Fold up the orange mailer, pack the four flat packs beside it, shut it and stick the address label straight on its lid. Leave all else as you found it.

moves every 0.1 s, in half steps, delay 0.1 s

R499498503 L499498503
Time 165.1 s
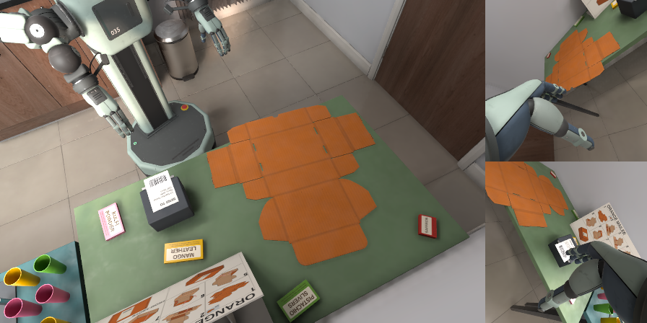C559 R398657382500600500569500428081t513490603i518589604m503590605r489590602e316587403 L462656454500600501431499572081t513510603i518411604m503411605r489410602e458578531

B501502499
B503507496
L501500502 B507513492
B511520488
B515527484
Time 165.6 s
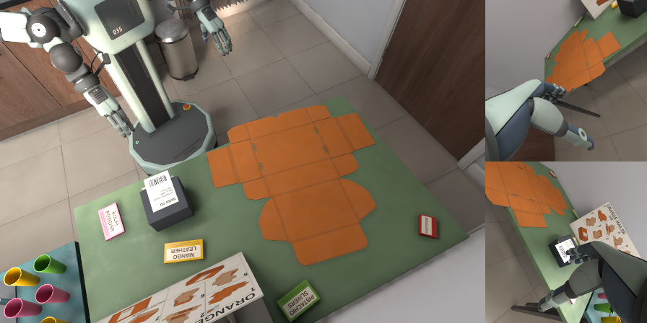C559 R399657383500600500568500426081t513490603i518589604m503590605r489590602e318587405 L464656453500600501432500574081t513510603i518411604m503411605r489410602e462578530

B518534481
B520539478
B523544474
B527548471
B529551469
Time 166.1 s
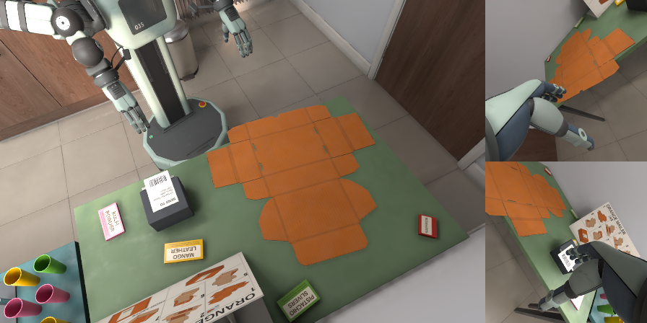C559 R412657386500600500561500421081t513490603i518589604m503590605r489590602e331587414 L482656450500600501439499579081t513510603i518411604m503411605r489410602e484578528

B530555468
B532558466
B533560465
R499498503 B534562463
B534562463
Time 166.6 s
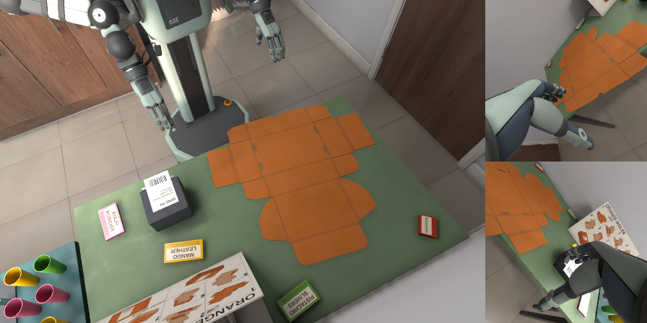C559 R431657388500600500551500414081t513490603i518589604m503590605r489590602e353587425 L509656443500600501449499586081t513510603i518411604m503411605r489410602e520578519

B535563463
B534561464
B533559465
B531556467
B529554468
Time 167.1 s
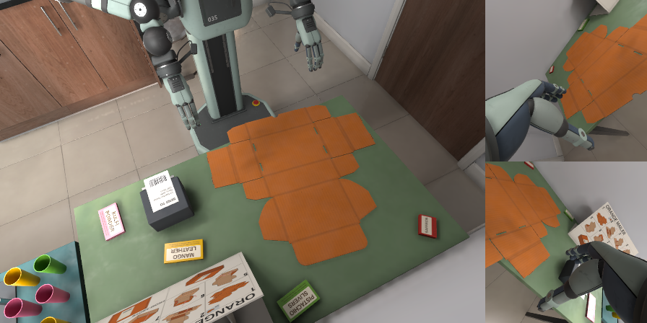C559 R451657387499600500538501408081t513490603i518589604m503590605r489590602e379587435 L536656430500600501462499592081t513510603i518411604m503411605r489410602e557578505

B527550470
B525546473
B522541476
B519536479
B516529482
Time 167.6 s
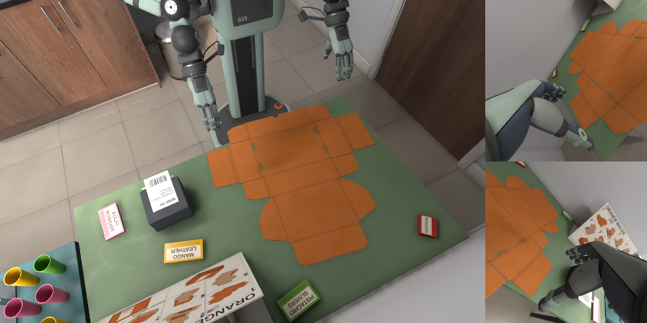C559 R466657384500600500528501404081t513490603i518589604m503590605r489590602e401587440 L555656419500600501472499596081t513510603i518411604m503411605r489410602e585578490

B513523486
B509517490
B505511494
hold
hold
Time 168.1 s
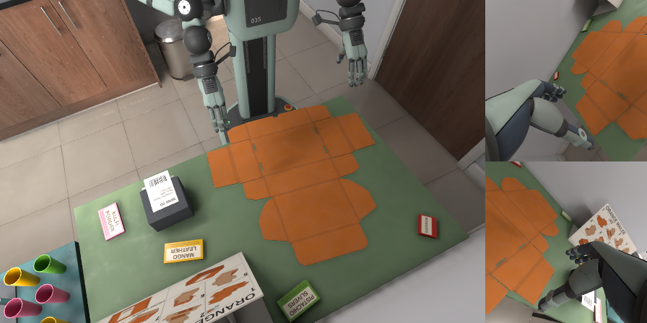C559 R472657383500600500524501403081t513490603i518589604m503590605r489590602e410587442 L562656414500600501476499597081t513510603i518411604m503411605r489410602e597578483

hold
hold
hold
hold
hold
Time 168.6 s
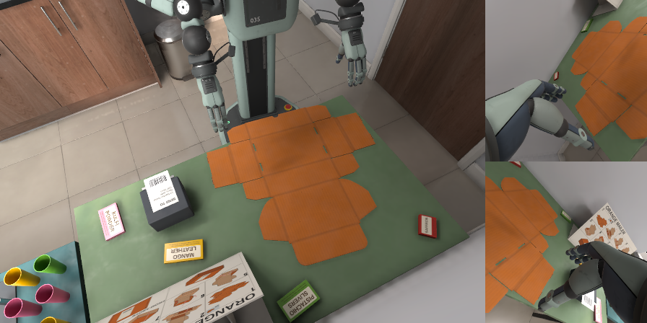C559 R471657383500600500524501403081t513490603i518589604m503590605r489590602e410587442 L562656414500600501475499597081t513510603i518411604m503411605r489410602e597578483

hold
hold
R501502502 L501504502
R501514502e501516497 L501514502e501516497
R501528502e502532499 L501528502e499532498
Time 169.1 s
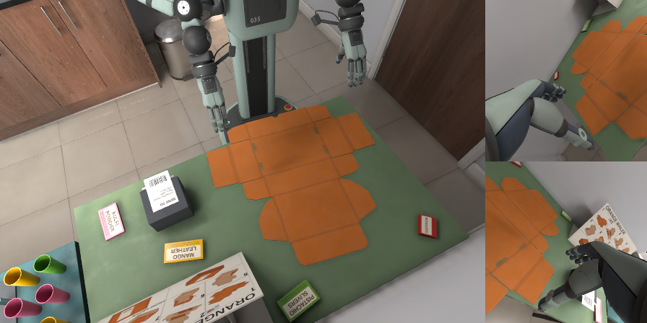C559 R471658383500600500524500403081t513490603i518589604m503590605r489590602e410587441 L562657414500600501475499597081t513510603i518411604m503411605r489410602e597578483

R499540503e502542499 L501540502e499542498
R499548503e502544495 L499548503e499544494
R501550502e502544495 L499550503e499544494
R501546502e503544496 L501546502e500544496
R499540503e501542497 L501540502e501544497
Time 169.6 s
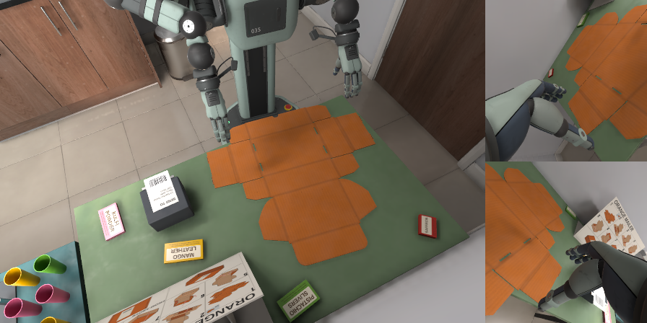C559 R471670383500600500524500403081t513490603i518589604m503590605r489590602e410598441 L562669414500600501475499597081t513510603i518411604m503411605r489410602e597589482

R499538503e502540499 L499538503e501542497
R501536502e502540499 L499536503e499540498
R501538502e502540499 L501538502e499540498
R501538502e502540499 L501538502e500540500
R501538502e502542499 L501538502e499542498
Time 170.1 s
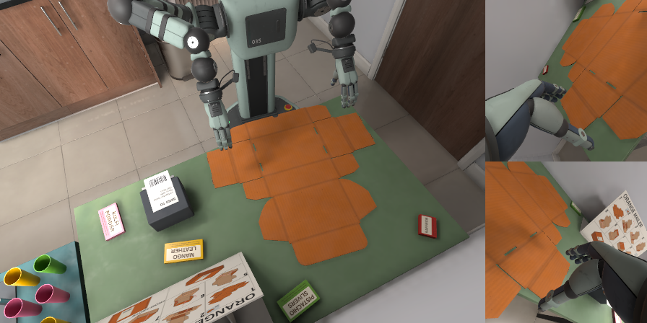C559 R471682383500600500524501403081t513490603i518589604m503590605r489590602e410609441 L562680414500600501475499597081t513510603i518411604m503411605r489410602e597600482

R499534503e500542500 L501536502e500542500
R499526503e501538502 L501526502e500538504
R501514502e501522502 L499512503e499522503
R501502502 L499502503
hold
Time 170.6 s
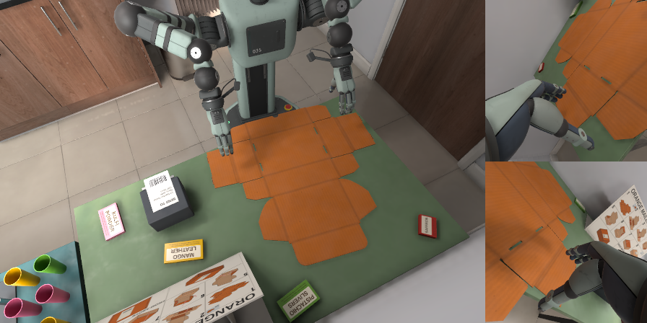C559 R471689383500600500524500403081t513490603i518589604m503590605r489590602e410619442 L562687414500600501475499597081t513510603i518411604m503411605r489410602e597610483

hold
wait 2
Lm500502500
Li498500500m500517498r500511501
Li496500500m500540486r500539494
Li496500500m501548466r501552474
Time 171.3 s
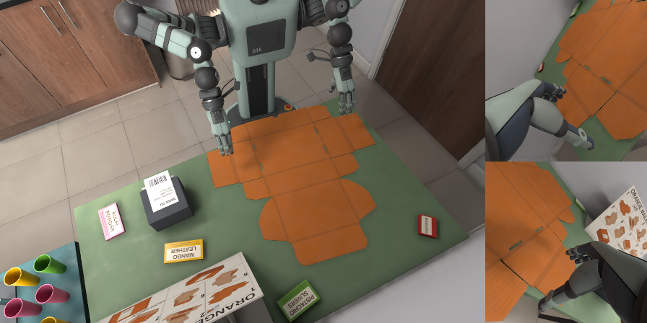C559 R471688383500600500524500403081t513490603i518589604m503590605r489590602e410618441 L562687414500600501475499597081t513510603i517411604m503415605r489412602e597609483

Li497500500m502535461r502543458
Lm502515470r502521460
hold
hold
Lr500500497
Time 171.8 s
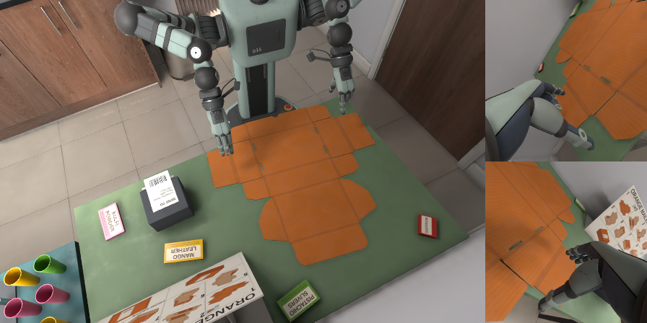C559 R471688383500600500524500403081t513490603i518589604m503590605r489590602e410618441 L562687414500600501475499597061t513511603i513411604m505463564r491466559e597609483

Rm500498500
Ri498500500m500483498r500489501
Ri496500500m500460486r500467495
Ri495500500m501452466r501448474
Rm502465461r502455458
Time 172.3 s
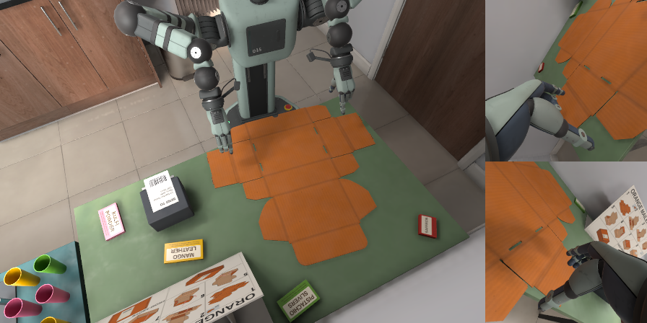C559 R471689383500600500524500403073t513490603i515589604m503562599r489568601e410618441 L562687414500600501475499597061t513511603i513411604m505463563r492466556e597609483

Rm502485470r502476459
hold
hold
R507502486496486497500t500501500i500499500r500500497 L504502480496514502500t500499500
R511506468493472495500t500504501i500496501 L510506460492528502500t500496501i500504501
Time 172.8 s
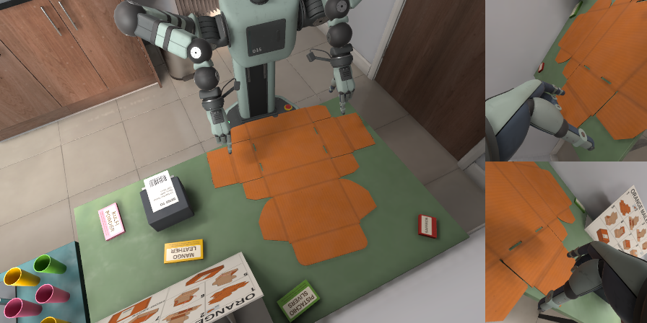C559 R471688383500600500526500403060t513490603i513587604m505537563r492533556e410618441 L562687414500600501477500597061t513511603i513411604m505463563r492466556e597609483

R513508458493468495500t500507501i500493498 L514510451490532503500t500493501i500507501
R513508458492468493500t500509498i500492493 L512508452490532503500t500491498i500510497
R513508463492468493500t500510493i500492489 L513506454488532503500t500490494i500510493
R511506464492468493500t500511488i500492487 L513506454488532503500t500489489i500510489
R512506461492468493500t500511488i500492491 L512508452490532503500t500489488i500509489
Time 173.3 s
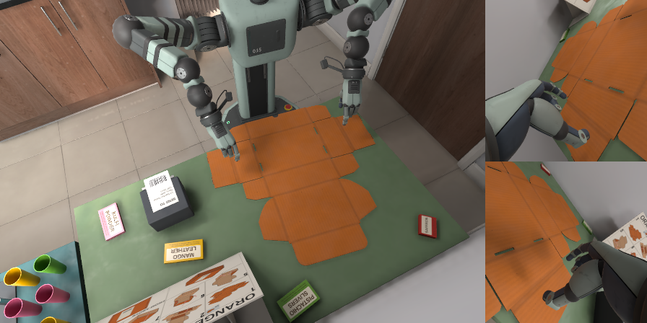C559 R475691372507600495553492416041t513502601i513574598m505537563r492533556e406626438 L565690400496600492507508599042t513499601i513425600m505463563r492466556e606619481

R512506461492468493500t500511492i501491496 L512508452490532503500t500490492i500509493
R511508459492468493500t500506496i501496499 L512508452488532503500t500495498i500501500r500500499
R512506461492468493500i500496500 L513508454488532503500t500490498i501509498m500500498r500500498
R512506461492468493500t500502500i500499500 L513508454490532503500t500501499i500503499m499500500r500500499
R512506461492466493500t500505499i500495498m500500499r500500499 L512506452490532503500t500498498i500501498
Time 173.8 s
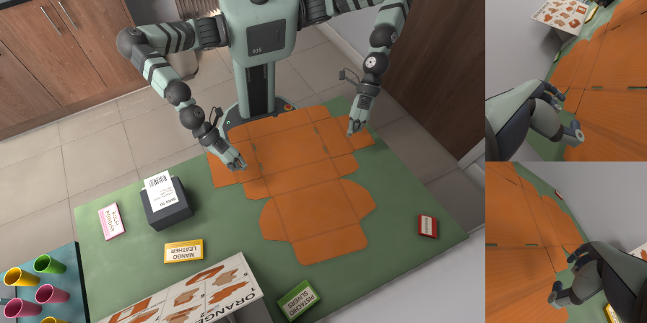C559 R479693360516598492575483437025t513513590i513565592m505537563r492533556e407632432 L568692386490598485535517592023t513485592i514436592m505463562r492466555e611628478

R512508461492466493500t500501500i500499500m500499500r500501500 L512508452490532503500i500499500m500500501r500500501
R514508460492468493500i500498500 L512508455490532503500t500493498i501509497m500500499r500500499
R514508460493470495500t501506499i501493499m500500498r500500499 L513508454488532503500t500501500i500501500m501500500r500500501
R513512463493470495500t500501500i500501500m500501500r500499500 L512514455488530503500t500499500i500502500
R511536472493476495500r500499500 L508538465492524502500t500502501i499496502m500500501r500500501
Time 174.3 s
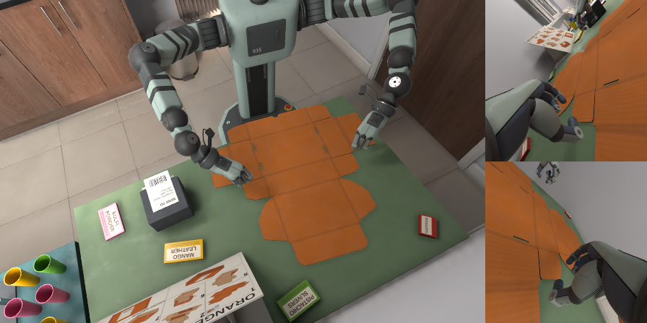C559 R484695349525597492590474464018t513517590i514559591m505536561r492534555e416638423 L571695372482596480561526575019t513483590i514440590m505463562r492466555e609635468

R509556482496484495500t500497501m500500501r500500501 L502556477494516501500
R503538492499492498500 L499540489496508502500i500498500
R500512500
hold
R500498504
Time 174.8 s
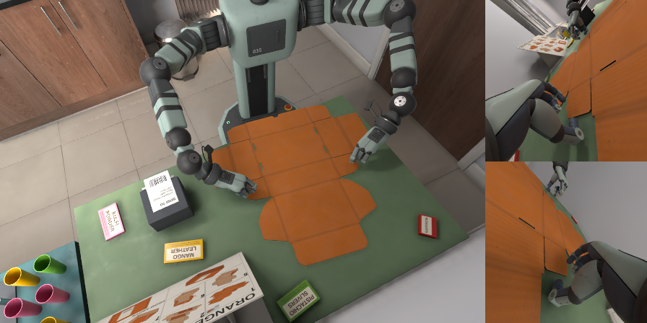C559 R485704345528596493592471475022t513516591i514563591m505537562r492534556e421646417 L572704368479596479568530567022t513484591i514437591m505463563r492466556e607644461

hold
hold
R504502503 L498504501
R507510505 L498510501
R510516506 L498516501
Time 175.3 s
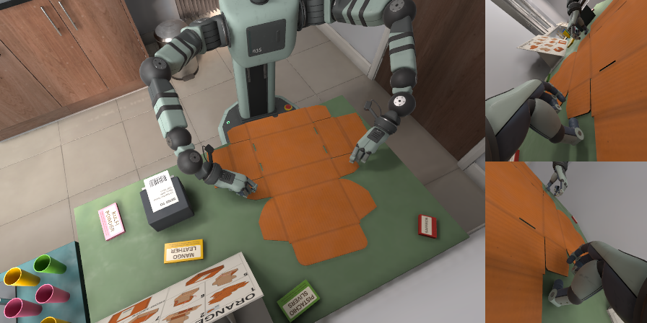C559 R486704345528596493592471474022t513516591i514563591m505537562r492534556e421647417 L571704368479596479568530567022t513484591i514437591m505463563r492466556e607644461

R512518506 L500518500
R511518504500500500500 L500516500
R506514504
R504510503 L500510500502502499500
R504508503t502500500 L500508500
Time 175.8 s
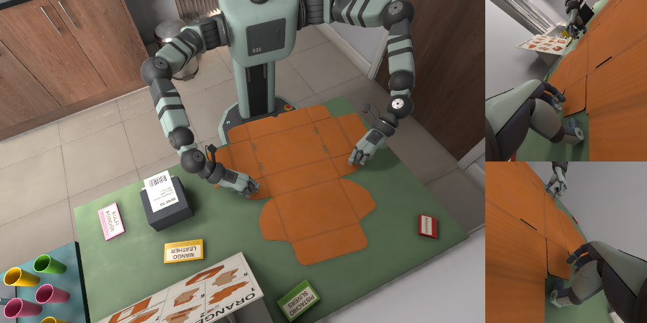C559 R488705346528596492592471475022t512516590i514563591m505537562r492534556e422647417 L571707367479596479568529567022t513484591i514437591m505463563r492466556e607645460

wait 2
Rt503499501
R501506502
hold
R502506504 L498506501
R504506505 L496504500
R506504504 L493502499
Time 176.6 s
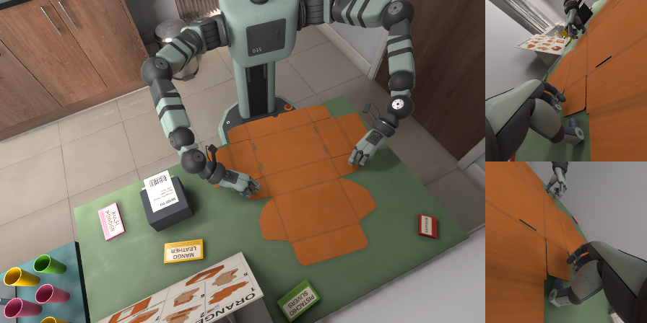C559 R488705346528596492592471475022t513516590i514563591m505537562r492534556e423647417 L571707367480596480569529567022t513484590i514437591m505463563r492466556e606645459

R509504505 L493502499
R509504505 L493502499
R507504505 L491502500
R506504504 Lt501500500
L496502502
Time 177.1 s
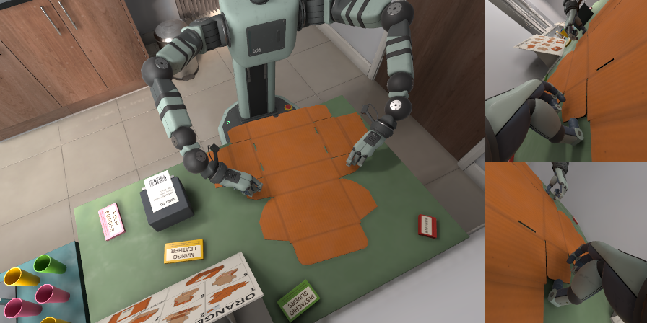C559 R490705346528596492592471475022t514515591i514563591m505537562r492534556e423646417 L569707366480596480569529567022t513484590i514437591m505463563r492466556e605645459

hold
R502504504t501501500
hold
L496502502
R504502503
R506502504 L495502503t502500500
L494502501
R506502504 L494502501
Rt501502500
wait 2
R523504502 L511504499t503499500
R540504501t502503500 L527506496
R551504500 L536506496
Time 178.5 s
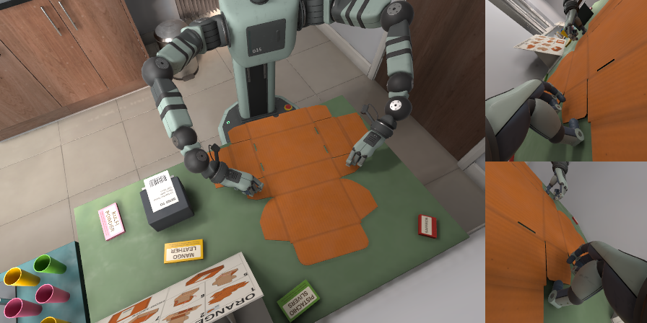C559 R491705346528596492592471474023t513514591i514563591m505537562r492534556e424646416 L570707366480596480569529567023t513485591i514437591m505463563r492466556e605645458

R553504499 L536506496t502498499
R553504499t504504499 L536506496t502498500
R550504498 L531504496
R538496502t504505499 L514496498t502497500
R525488506t505505499 L497488499
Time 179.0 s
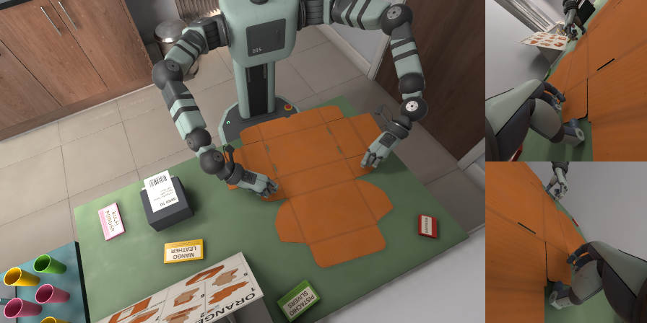C559 R502705344528596492592471474024t512514591i514563591m505537562r492534556e432647413 L581707365480596480569529567023t514486590i514437591m505463563r492466556e606648458

R517478507t505506499 L487480500
R516470510 L480470501
R519466511t506507498 L478466500t504494498
R523468511t506508498 L475466499
R528470511t507508498 L470470497t506493497
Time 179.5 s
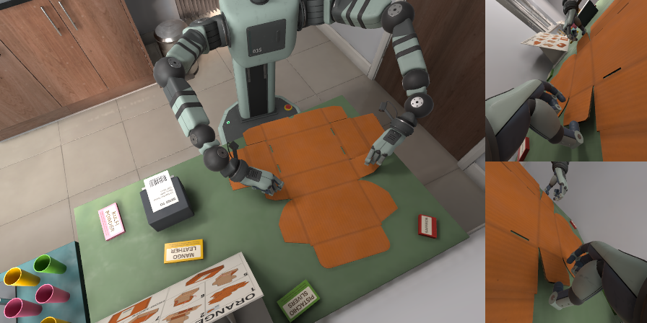C559 R505699344528596492592471474024t511513591i514563591m505537562r492534556e433644414 L581702364480596480568529567025t511487592i514437591m505463563r492466556e606645459

R532472511 L464472495t507493498
R537476513t507508499 L459474493t507493498
R542478513 L455478493t507495499
R544484512 L454484491
R544488514t503501501 L454488491t505499501
